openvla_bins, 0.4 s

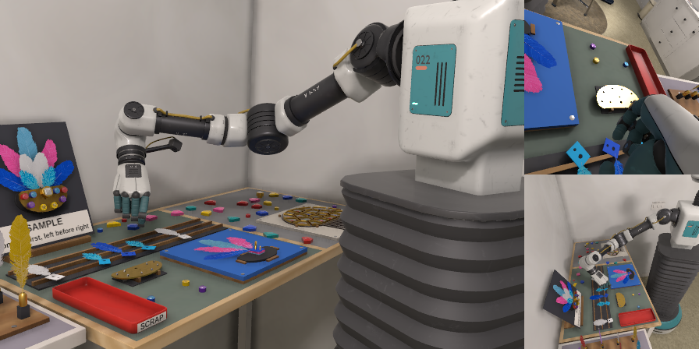R -268 113 1159, -3 98 18, 27 18 -95, 15, tips 17 26 107, 17 68 108, 6 43 74, -10 40 66, -22 39 59. Base. Camera 391, 4 -98 -18

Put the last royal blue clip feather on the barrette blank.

127 128 128 128 128 128 40 128 128 128 128 128 128 128 128 128 128 128 128 128 128 128 124 127 143
